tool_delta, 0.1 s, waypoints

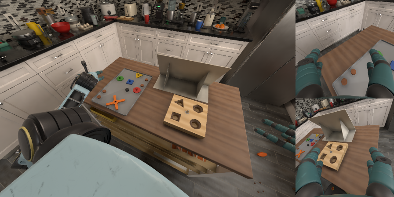R 432 320 124, -12 47 87, 96 29 -2, 112, tips 19 -66 131, 19 66 131, -19 66 131, -19 -66 131. L -359 397 500, -41 48 77, 90 10 42, 112, tips 19 66 131, 19 -66 131, -19 -66 131, -19 66 131. Base. Head 35 51. Camera 1433, 0 78 63, 100 0 0

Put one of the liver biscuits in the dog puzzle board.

R500500500500500500500 L465484499512484480500t500500500i500500500r500500500 B500500500 E498500
